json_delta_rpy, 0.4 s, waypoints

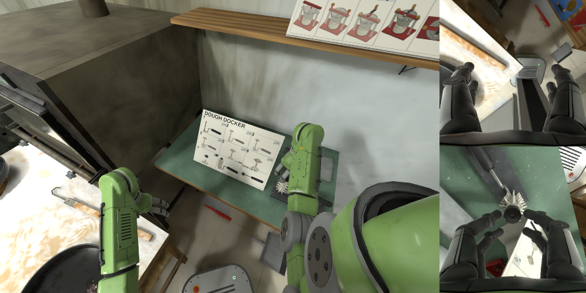R 419 -400 150, 0 -1 -100, -30 95 -1, 36, tips 18 -26 147, 18 26 147, -18 26 147, -18 -26 147. L 394 201 129, 0 0 -100, 0 -100 0, 126, tips 18 74 147, 18 -74 147, -18 -74 147, -18 74 147. Base. Camera 107 -19 812, 62 -15 -77, -24 -97 0

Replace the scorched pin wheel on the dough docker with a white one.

{"right": {"position": {"x": -9.9, "y": 11.8, "z": 0.0}, "rotation": {"roll": 0.0, "pitch": 0.1, "yaw": 52.7}, "thumb": {"thumb_x": 0.0, "thumb_y": -0.1, "thumb_z": 0.0}, "index": {"index_x": 0.0, "index_y": 0.2, "index_z": 0.0}, "middle": {"middle_x": 0.0, "middle_y": -0.1, "middle_z": -0.2}, "ring": {"ring_x": 0.0, "ring_y": 0.0, "ring_z": -0.2}}, "left": {"position": {"x": -0.1, "y": -0.1, "z": 0.1}}, "base": {"forward": 0.1, "left": 0.0, "turn_left": 0.0}}
